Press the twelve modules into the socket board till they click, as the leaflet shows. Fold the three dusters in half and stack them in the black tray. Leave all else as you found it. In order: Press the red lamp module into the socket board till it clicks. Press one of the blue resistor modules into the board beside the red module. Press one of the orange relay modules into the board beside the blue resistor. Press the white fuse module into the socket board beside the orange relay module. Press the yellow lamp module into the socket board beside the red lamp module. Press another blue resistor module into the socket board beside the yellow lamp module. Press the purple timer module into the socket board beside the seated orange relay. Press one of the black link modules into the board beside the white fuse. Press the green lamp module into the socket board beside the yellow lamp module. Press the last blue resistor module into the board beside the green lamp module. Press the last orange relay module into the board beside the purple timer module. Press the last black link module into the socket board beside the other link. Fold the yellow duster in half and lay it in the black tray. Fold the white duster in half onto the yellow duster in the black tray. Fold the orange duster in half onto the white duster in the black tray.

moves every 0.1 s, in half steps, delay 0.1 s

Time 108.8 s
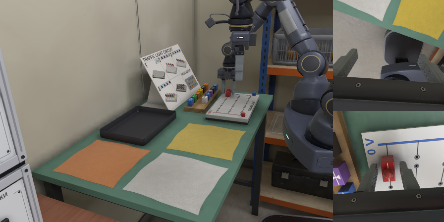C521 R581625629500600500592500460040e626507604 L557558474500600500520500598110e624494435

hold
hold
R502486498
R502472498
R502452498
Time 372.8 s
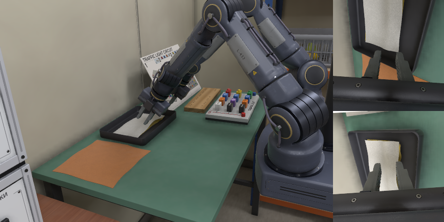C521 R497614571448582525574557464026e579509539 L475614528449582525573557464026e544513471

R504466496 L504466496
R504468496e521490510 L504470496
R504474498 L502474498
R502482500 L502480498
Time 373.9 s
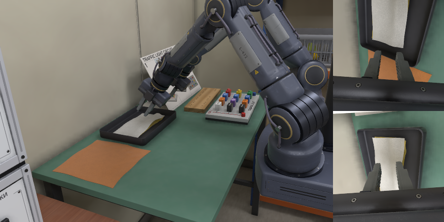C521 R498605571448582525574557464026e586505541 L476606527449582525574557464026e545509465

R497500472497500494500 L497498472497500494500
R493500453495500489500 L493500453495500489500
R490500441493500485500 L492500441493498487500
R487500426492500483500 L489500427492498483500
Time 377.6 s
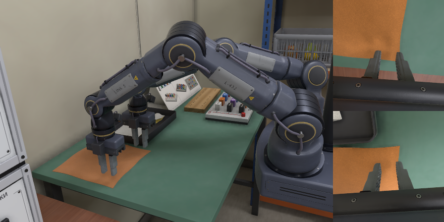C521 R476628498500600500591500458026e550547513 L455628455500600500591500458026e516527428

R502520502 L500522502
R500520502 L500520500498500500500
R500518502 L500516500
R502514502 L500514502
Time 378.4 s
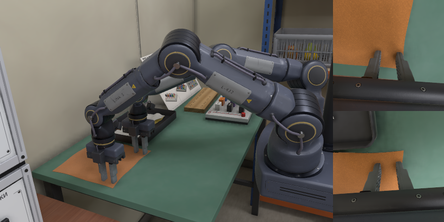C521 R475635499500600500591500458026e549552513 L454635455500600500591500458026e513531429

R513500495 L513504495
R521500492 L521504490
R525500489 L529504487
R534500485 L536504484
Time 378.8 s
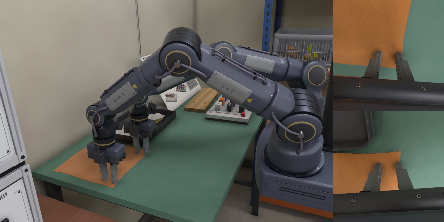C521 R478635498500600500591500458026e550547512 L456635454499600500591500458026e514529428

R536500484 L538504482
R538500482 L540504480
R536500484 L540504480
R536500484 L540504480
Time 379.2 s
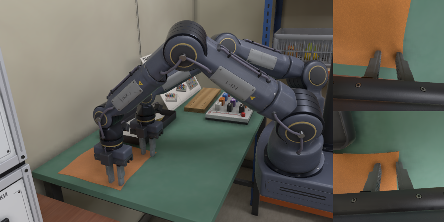C521 R483635494499600500591501458026e552542512 L461635451499600500591501458026e516525426

R536502484 L542504480
R536500484 L540504482
R538502484 L540504482
R538502484e508482503 L540504480
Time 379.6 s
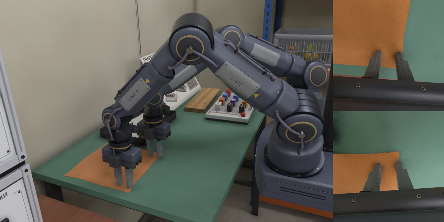C521 R490635491499600500591501458026e555536510 L468635448499600500591501458026e520521423

R536502484e508484503 L542504480
R536502484e510484497 L540504480
R536502484 L540504482
R534502485 L538504484
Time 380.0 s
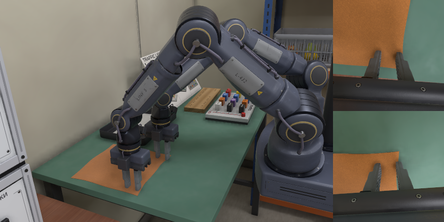C521 R497635488499600500591501458026e558531510 L475635444499600500591501458026e523518421

R531502487 L534504485
R523502490 L527504489
R519502494 L523504490
hold
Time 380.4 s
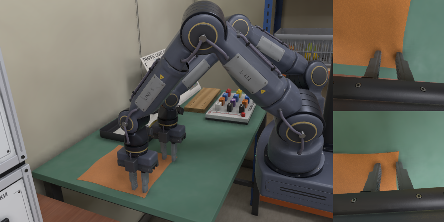C521 R502635485499600500591501458026e560528508 L480635442499600500591501458026e526515419

hold
hold
R504488500 L508492497
R502474500 L506478499
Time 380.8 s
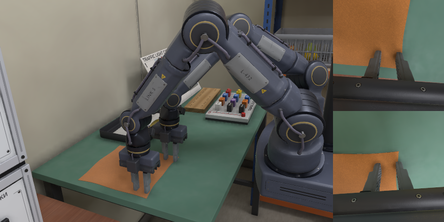C521 R503635484500600500591500458026e561527508 L481635441500600500591500458026e526515419

R489462507500498500500 L493464505500498500500
R474460515500498500509 L481458512500498500509
R457470524500498500500 L464468520500498500500
R447482527500498500518 L453482527500498500518
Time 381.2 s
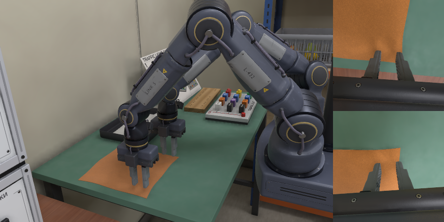C521 R501629486500600500591500459026e561526509 L480629442500600500591500459026e528513419

R443492530 L447492529500496500500
R443494530500498500500 L447492527
R445496529 L449494527
R447498529500498502500 L451498527
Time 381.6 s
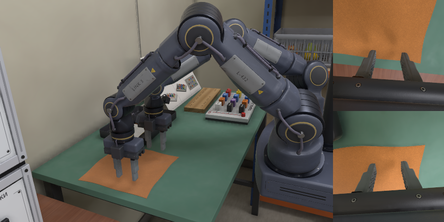C521 R489626491501600500592500460044e557533512 L469627447500600500592500460044e523517422

R457504524 L460504522500498500500
R470506517500498500500 L472504515
R485504509 L487502509
hold
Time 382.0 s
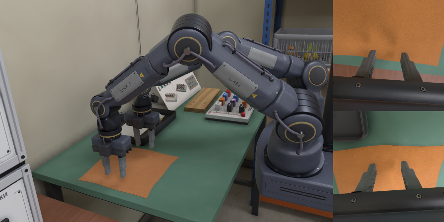C521 R479627496500600500592500461044e552543513 L460627452501600500592499461044e518523426

L502498500500500502500
hold
hold
hold
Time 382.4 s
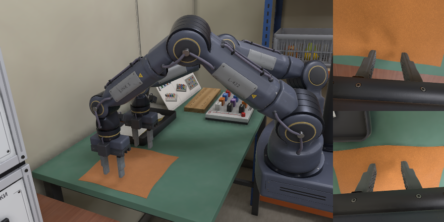C521 R479627497500600500592500461044e551544513 L459627452500600500592500461044e518523426

R504504500 L504506500
R504512500 L502514500
R504520500 L502520500
R502522502500500502500 L500522502
R502520500 L502520502
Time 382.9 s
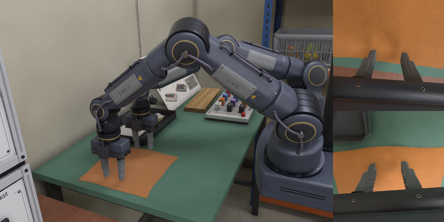C521 R479630496501600500592500461044e551545513 L459630452500600500592500461044e517525426

R504518500 L502516502
R502514500 L502514500
R502510502 L502512500
R502508500 L502508500
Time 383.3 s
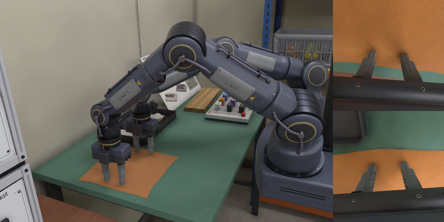C521 R479634496500600500592500461044e551546512 L459634452500600500592500461044e515527427

R504506500 L502504500
hold
hold
hold
R502502500500500500492 L502506500500500500492
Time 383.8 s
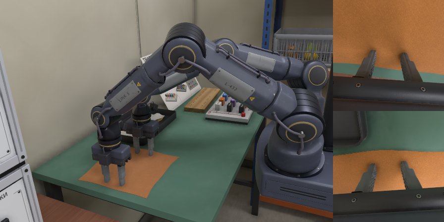C521 R479635497500600500592500461044e550547512 L459635452500600500592500461044e515527427

hold
hold
hold
hold
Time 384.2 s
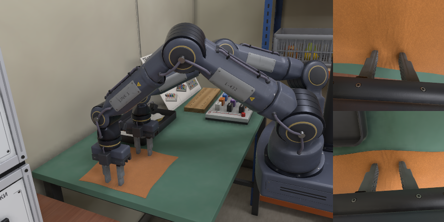C521 R479635496500600500592500461037e550548512 L459635452500600500592500461037e515527427

hold
R502502502500500500492 L504506500500500500492
hold
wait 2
R502502502500500500492 L504506500500500498492
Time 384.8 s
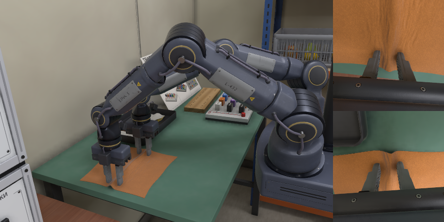C521 R479635496500600500592500461029e550548512 L459635452499600500592500461029e515527427

hold
R504504500
hold
R504504500500500500493 L504506500500500500492
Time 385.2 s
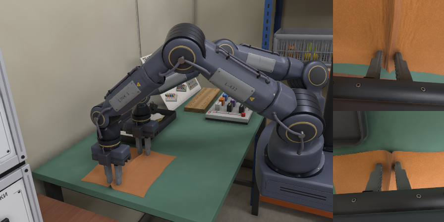C521 R479635496500600500592500461021e550548512 L459635452500600500592500461022e515528427

hold
hold
hold
R502504502500500500494 L504506500500500498494
hold
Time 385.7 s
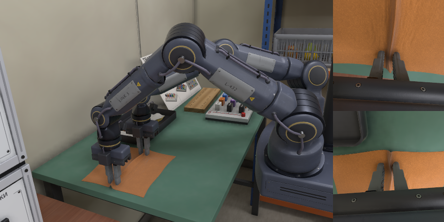C521 R479635496500600500592500461009e550548512 L458635452499600500592500461009e515528427

hold
hold
R504504502500500502495 L506508501500500500495
hold
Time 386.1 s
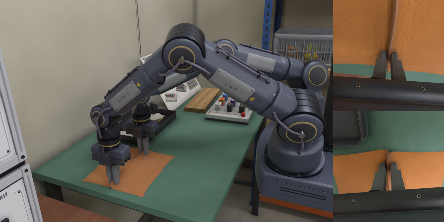C521 R479635496500600500592500461002e550547512 L458635452499600500592500461002e515527427

R502504502500500500500
hold
hold
hold
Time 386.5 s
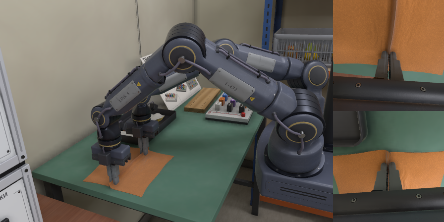C521 R479635496500600500592500461002e550548512 L458635452499600500592501461002e515527427

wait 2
R502494500500502500500 L504498500500502498500
R502484500500504500500 L504486500
R504470500 L504472500500502500500
R504460500 L504460500
R504452500 L504452500
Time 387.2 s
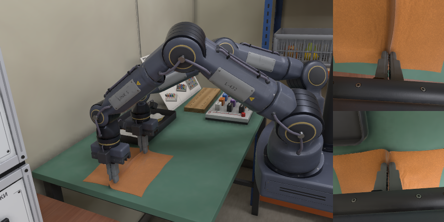C521 R479631496500600500591500460002e551545512 L459632452500600500592500460002e517525426

R502446500 L502446502
R504438500 L502438502
R504432500 L502430502
R504424500 L502424500
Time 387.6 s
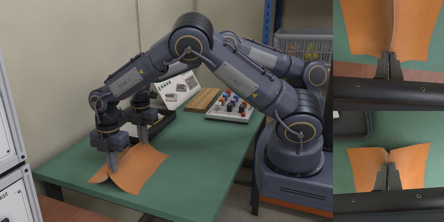C521 R479622496500600500592500460002e553541512 L459622452500600500592500460002e520521425

R504420502 L502420500
R504418504 L502418502
R503420510500500502500 L503420510502500500500
R501432528503502508500 L499430528503500506500
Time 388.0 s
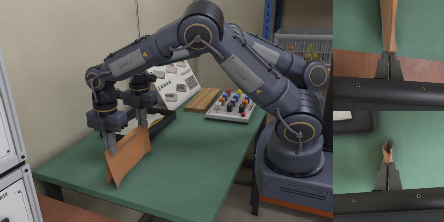C521 R479603497500600500592500460002e556534513 L459603453499600500592501460002e526514424

R499442548507502515500 L497442548505502513500
R499460566508502517500 L497460568506502517500
R498476578508502517500e526458543 L496476578508502519500
R497486584508500517500e526464545 L496486582508500519500
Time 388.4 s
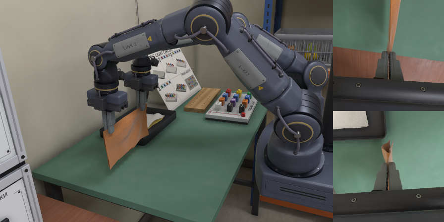C521 R478593507490599505590511459002e562524519 L458593463491599504591510459002e530510426

R497488584506500517500 L495488584508500517500
R498488582508502517500 L498490582508502517500
R497488584508502517500 L495488584508502519500
R497490584508502519500 L494490582508502519500
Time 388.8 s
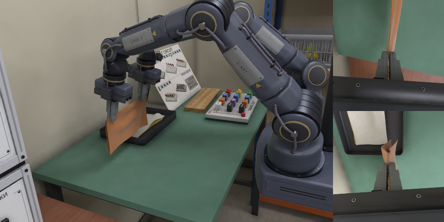C521 R477591524478597510588524459002e568517526 L456591481479597510588524459002e531510433

R496494582508502519500 L494492582508500517500
R493496584508502517500 L491496584508500517500
R491498584508500517500 L489496583508502519500
R492498580508500517500 L488498581508502519500
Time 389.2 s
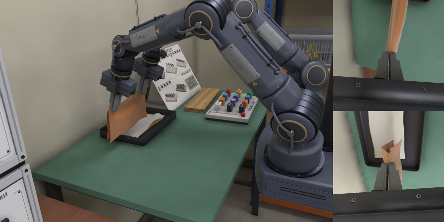C521 R476590540468593515584536460002e571515531 L455590496468594515585535461002e530510439

R492498580508502517500 L488500581508502517500
R489498583508502517500 L488500581508502517500
R488500583508502517500 L488500583508500519500
R490500581508502517500 L488498581508500519500
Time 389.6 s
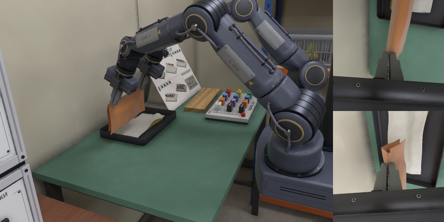C521 R473590557457588520579547462002e573514537 L452590513458588521580547462002e530513448

R490500581508502517500 L488500581508502517500
R490504575505500511500 L488504575
R489510569 L487512569502500504500
R486518557 L486518555
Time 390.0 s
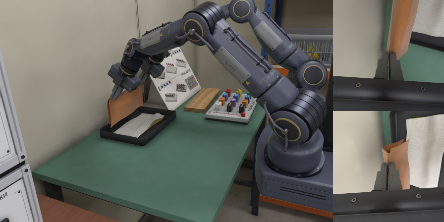C521 R471590574449582525574557464002e574516543 L449591530449582525574557464002e529519460

R485524545 L485522545
R486524535 L487524533
R487522525 L487524525
R490518517 L490520515
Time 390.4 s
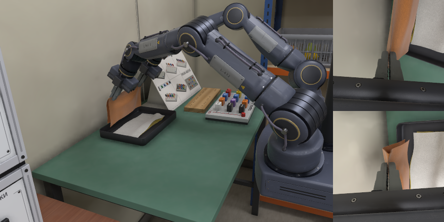C521 R468595584449582525574557464002e570522549 L446595540449582525574557464002e527528469

R493514511 L493516509
R497508506 L496506504
hold
hold
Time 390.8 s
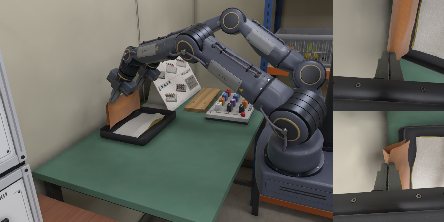C521 R466599587449582525574557464002e568526551 L444599543449582525574557464002e525532471

hold
hold
hold
hold
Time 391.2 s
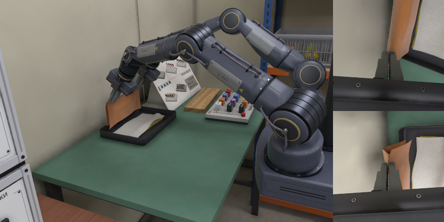C521 R466599587449582525574557464002e568526551 L444599543449582525574557464002e525532471

hold
hold
hold
hold
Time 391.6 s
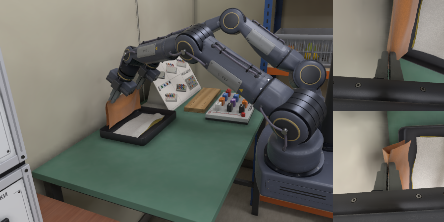C521 R466599587449582525574557464002e568526551 L444599543449582525574557464002e525532471

hold
R502502498 L502504498
R502508498 L502510498
R504516498 L504516496
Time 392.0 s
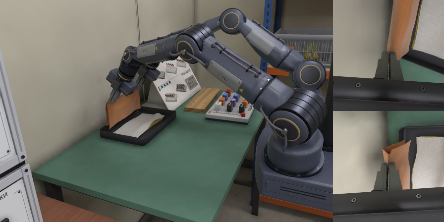C521 R466599587448582525574557464002e568526551 L444599543449582525574557464002e525532471

R506522497 L507520495
R513526493 L513524493
R519526490 L517526490
R525522489 L525524487
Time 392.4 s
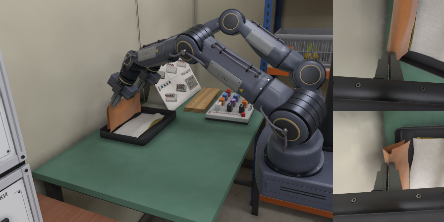C521 R467604586449582525574557464002e568526551 L445604543449582525574557464002e525532472

R529518487 L530520485
R532516485 L532516485
R532518483 L532518483
R532518485 L530518483
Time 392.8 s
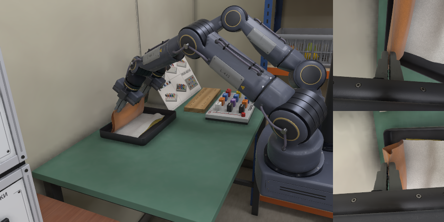C521 R473609583448582525574557464002e570522549 L451609540448582525574557464002e528527471

R532520485 L532520485
R529520487e506492499 L530520485e519488510
R530520485 L530520485
R529522487 L528522485
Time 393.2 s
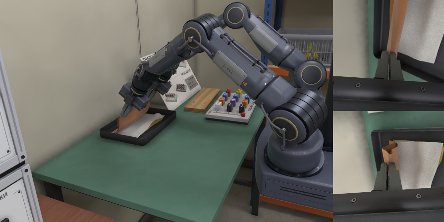C521 R479613581448582525573557464002e572520548 L457614537448582525574557464002e532524472

R527524487 L528524485
R527526487 L525526487
R525526489 L525526487
R521528490 L521528488
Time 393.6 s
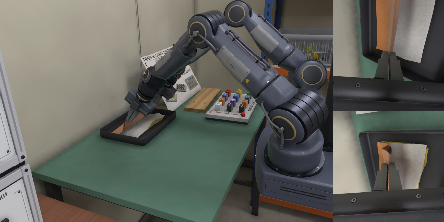C521 R484618578448582525574557464002e572519546 L462618535449582525574557464002e535523473

R519528492 L519528490
R517526492 L517526492
R515520493 L515522491
R511516495 L509516493
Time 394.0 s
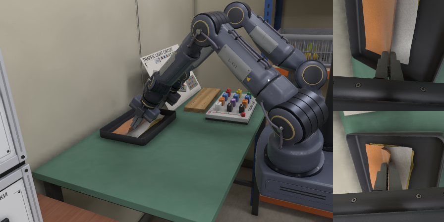C521 R488624576448582525574557464002e570520543 L466625533449582525574557464002e537523477

R508512497 L507512495
hold
hold
hold
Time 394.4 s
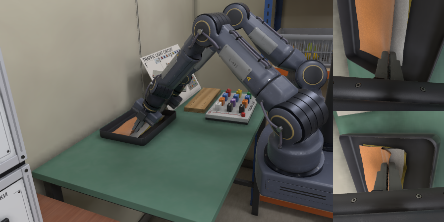C521 R489627576448582525574557464002e569520543 L467627532449582525574557464002e538524478

hold
R502498498500500502511 L502498498500500500511
R504498496500500502524 L504498496500500500524
R506498497 L507498495
R506498497 L506498497
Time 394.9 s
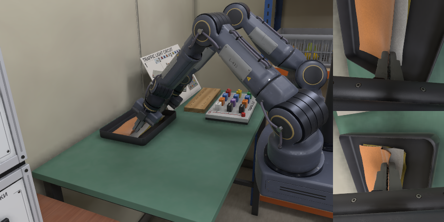C521 R489627575448582524573558464004e569520543 L468627532449582525574557464002e538524478

R506498497 L506498499
R504498496 L506498499
R504494496 L506494497
R505492494 L506492497
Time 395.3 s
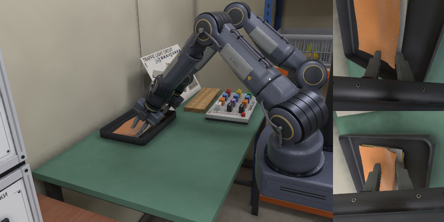C521 R490627575448582525573558464026e570519542 L468627531449582525574557464026e539523478

R507490495 L506490497
R509488495 L509488495
R515482493 L513482493
R519478492 L519478492
